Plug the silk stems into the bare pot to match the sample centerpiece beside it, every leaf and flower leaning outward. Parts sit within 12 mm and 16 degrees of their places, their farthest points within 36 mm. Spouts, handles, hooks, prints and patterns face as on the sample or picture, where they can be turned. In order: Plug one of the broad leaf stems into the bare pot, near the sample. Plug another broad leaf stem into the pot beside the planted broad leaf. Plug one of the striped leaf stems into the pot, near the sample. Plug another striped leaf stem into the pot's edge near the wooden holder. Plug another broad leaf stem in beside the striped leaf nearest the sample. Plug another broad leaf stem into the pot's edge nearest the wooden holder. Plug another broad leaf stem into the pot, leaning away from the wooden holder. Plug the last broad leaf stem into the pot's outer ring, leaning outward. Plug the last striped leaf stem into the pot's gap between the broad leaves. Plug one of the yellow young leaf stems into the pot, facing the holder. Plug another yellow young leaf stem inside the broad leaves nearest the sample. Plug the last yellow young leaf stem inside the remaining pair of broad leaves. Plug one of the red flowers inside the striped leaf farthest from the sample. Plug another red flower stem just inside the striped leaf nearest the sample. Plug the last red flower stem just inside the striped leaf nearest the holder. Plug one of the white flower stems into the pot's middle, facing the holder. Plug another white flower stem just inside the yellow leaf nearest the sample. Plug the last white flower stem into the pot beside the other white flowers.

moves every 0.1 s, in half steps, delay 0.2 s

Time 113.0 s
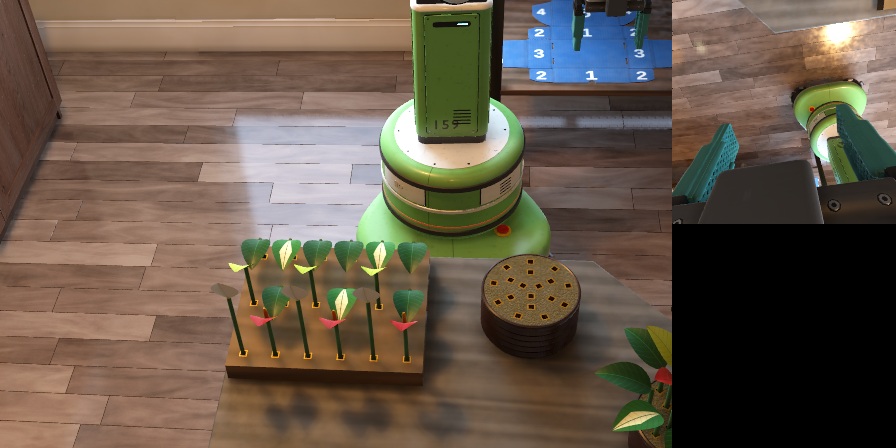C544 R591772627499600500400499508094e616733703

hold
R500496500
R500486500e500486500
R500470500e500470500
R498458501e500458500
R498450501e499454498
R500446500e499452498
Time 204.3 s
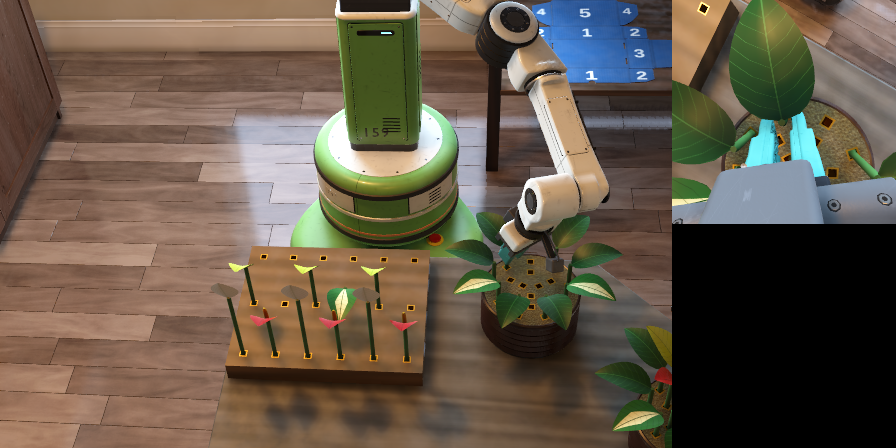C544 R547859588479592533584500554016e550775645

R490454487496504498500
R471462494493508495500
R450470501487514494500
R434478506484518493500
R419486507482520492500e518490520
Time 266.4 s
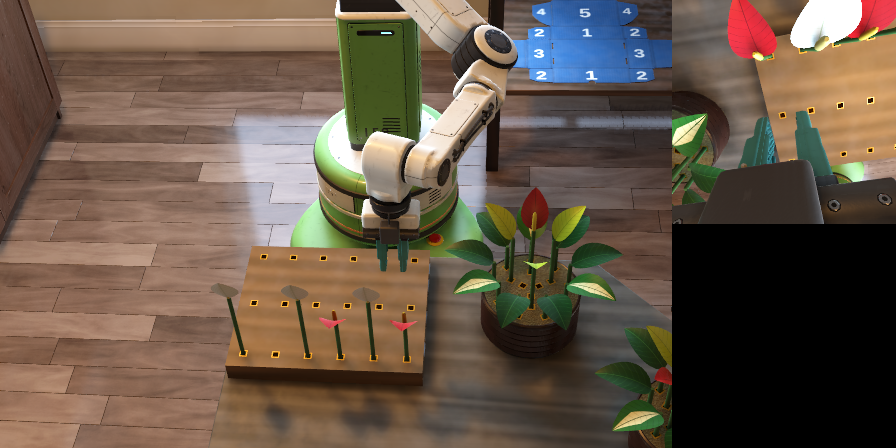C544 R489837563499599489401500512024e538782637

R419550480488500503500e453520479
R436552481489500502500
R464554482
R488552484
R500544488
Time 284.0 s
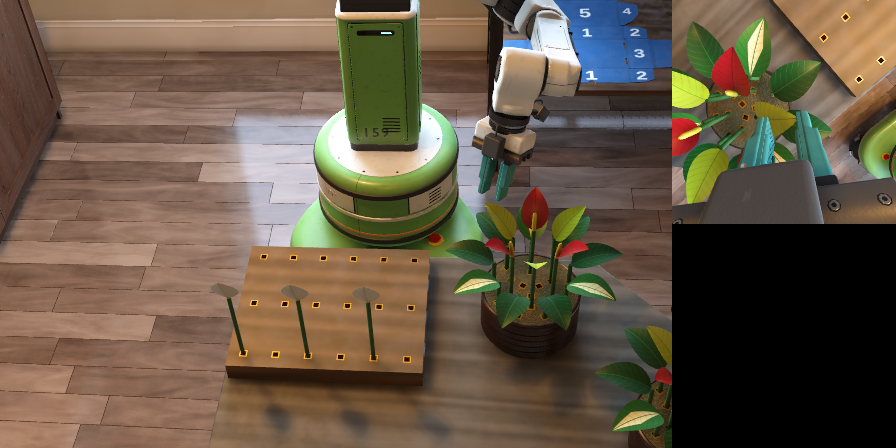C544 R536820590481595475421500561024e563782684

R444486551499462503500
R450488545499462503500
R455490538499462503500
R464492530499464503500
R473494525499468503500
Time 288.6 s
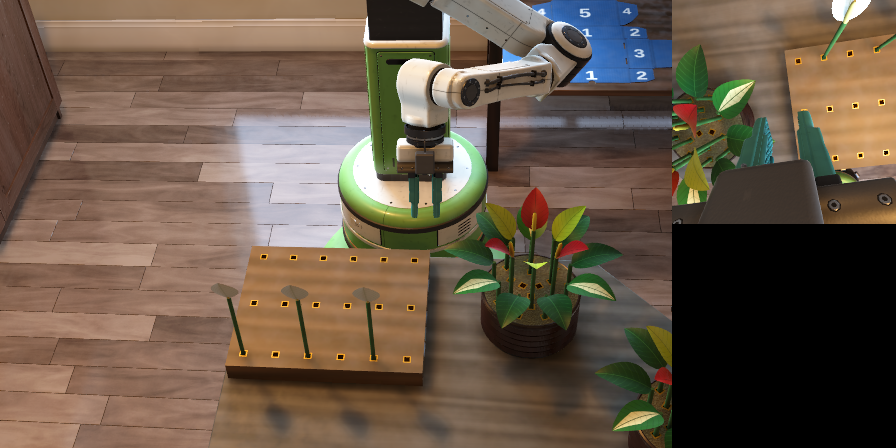C544 R504818577496591460400499508027e574788646

R388516493491502501500
R389516492489502502500
R389518492489502502500
R389520492489502502500e412528435
R391520491491502501500e409522439
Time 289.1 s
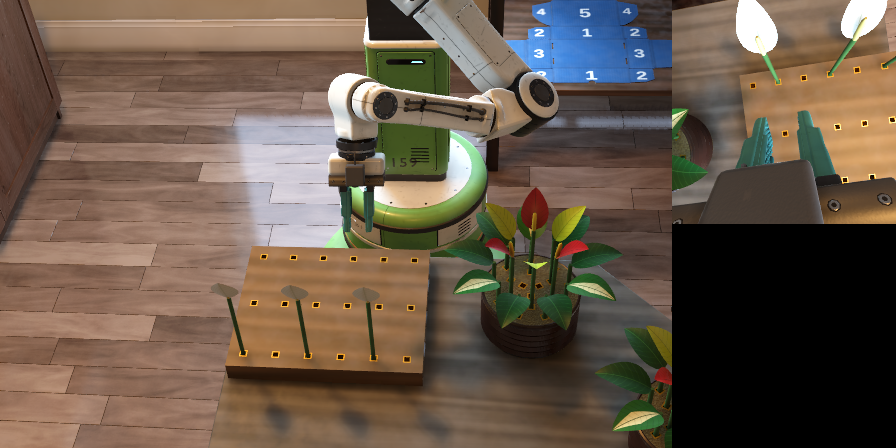C544 R474823575495588452400499509027e556798624

R391522491491502501500e408522449
R392524488491502501500e405520460
R393526486491502501500e407516466
R394528485492502502500e410512471
R399532482492502502500e417510476
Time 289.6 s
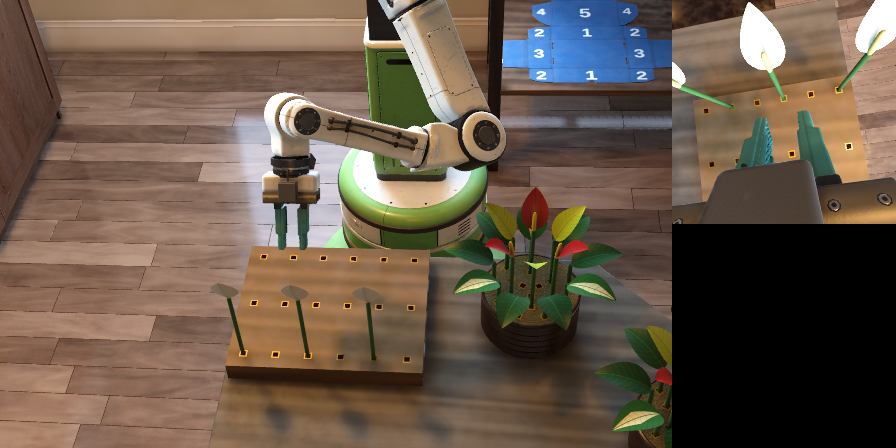C544 R445829572494584445401500511027e531805609

R409534478492502502500e426506483
R426534476494502501500
R443536473
R467538471
R487538470
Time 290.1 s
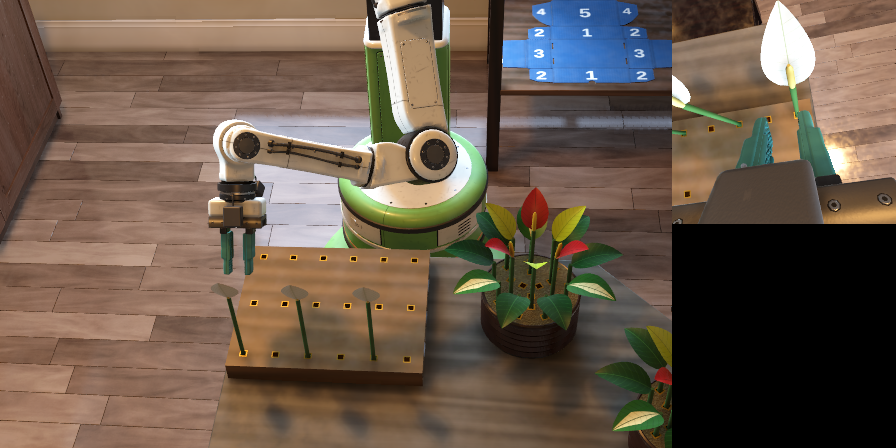C544 R421839567493580441401500512027e509807603

R499530475
R501520481
R501510490498500501500
hold
hold
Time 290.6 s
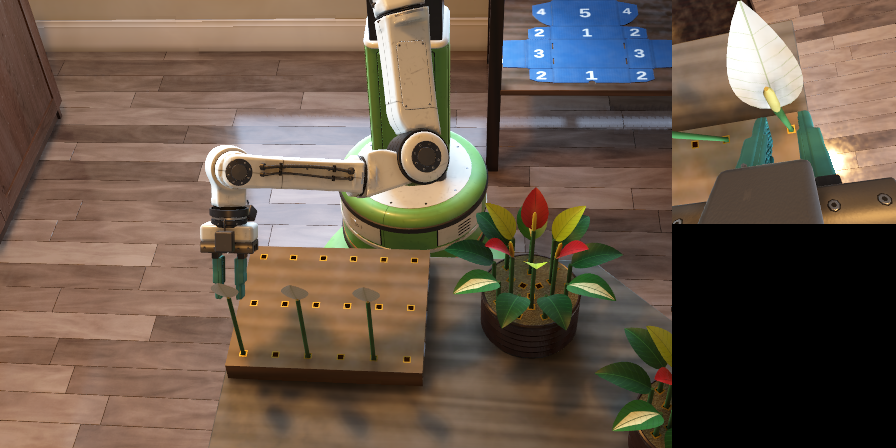C544 R418847561493580440401500512027e506808604

R500498500
hold
R500506496
R501512490
R500516488
R499516487
R498512489
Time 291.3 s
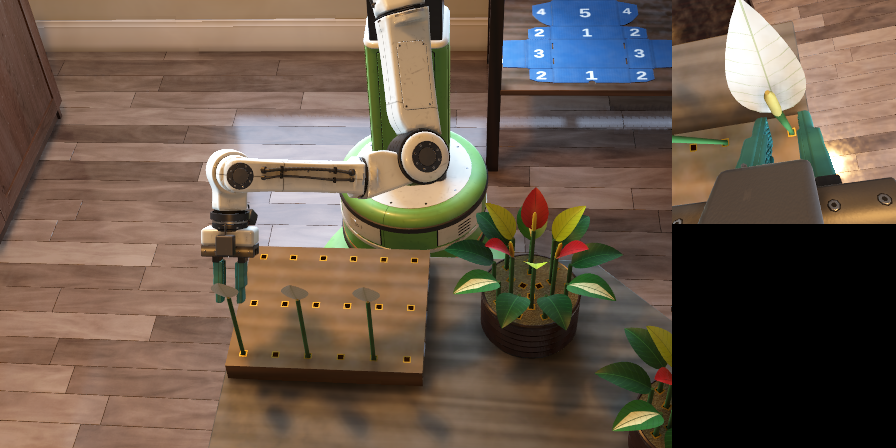C544 R418848560492580440401500512027e506809604

R499508494
hold
hold
R500500500500500500473
hold
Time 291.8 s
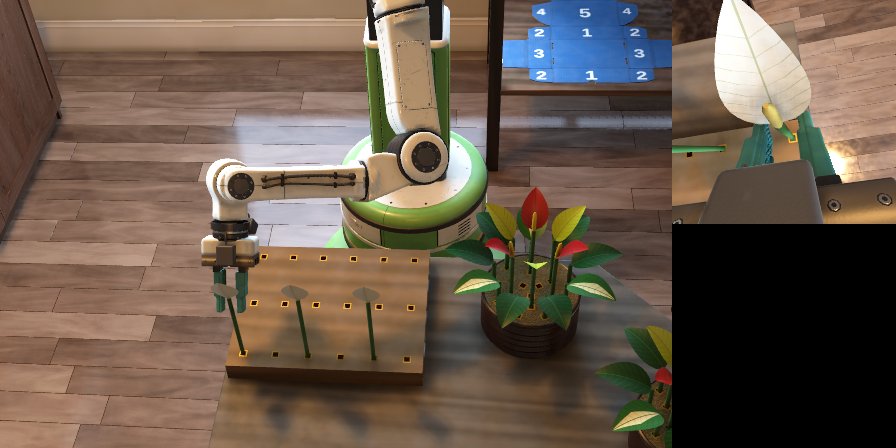C544 R418851557492580440401500512027e505809604

hold
hold
hold
hold
hold
hold
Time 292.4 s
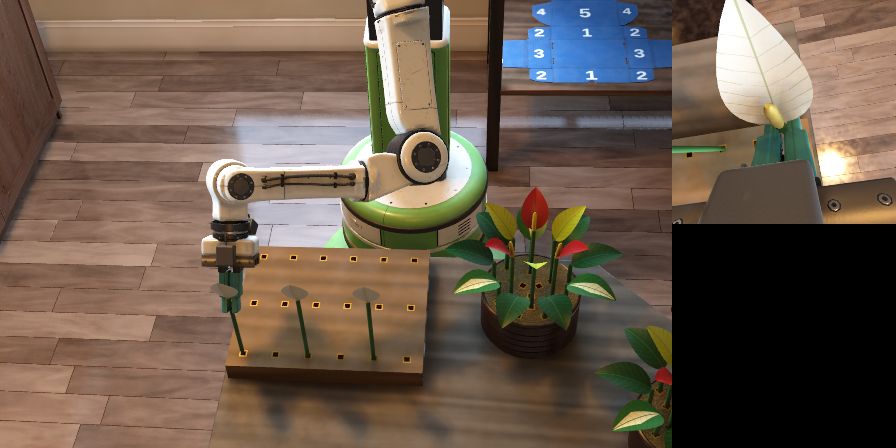C544 R418851557493580440401500512007e505809604

R500496500
R500488500e501492490
R500476500
R500462500
R500450500
R499440498
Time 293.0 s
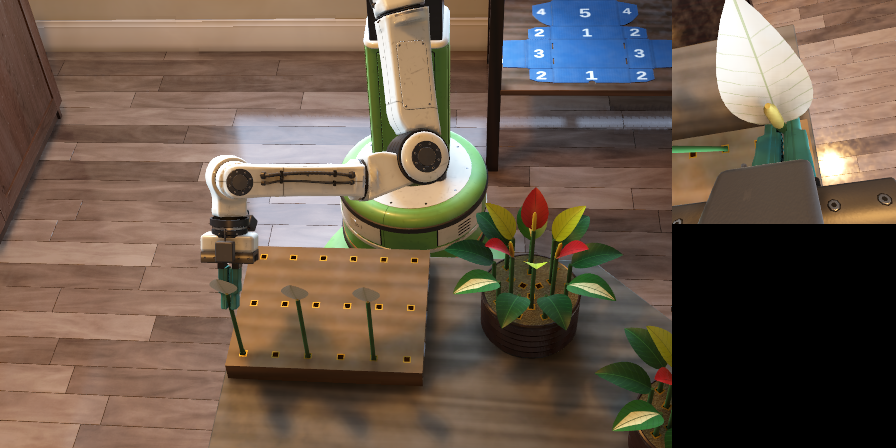C544 R418848557492580440401500512006e506808603

R502434499500502500500e499474475
R520430502500508500500
R542426506500512500500
R563426510500520500500
R574428513499526498500e588474500
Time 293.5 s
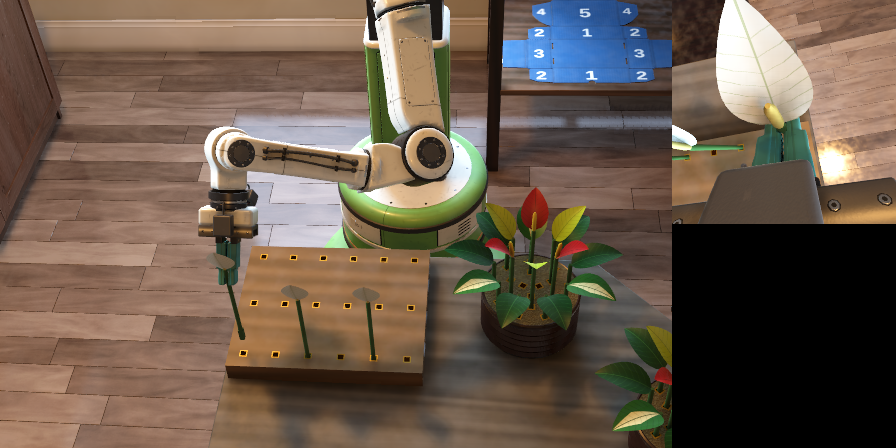C544 R421831557490579440401500516006e507802598

R582434515499530498500e602472508
R585438516500534500500e610470522
R591442517500536500500e615470535
R592446519500538500500e618468548
R593450518500538500500e616466560
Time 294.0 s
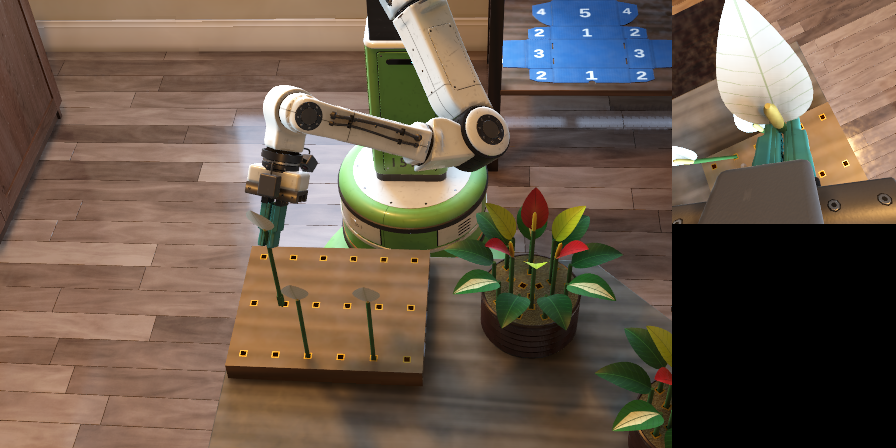C544 R441813561475579444409500541006e531796600

R596452519500538500500e610464571
R597454520500538500500e604464581
R597456520500540500500
R599458519500540500500
R601460518499538503500
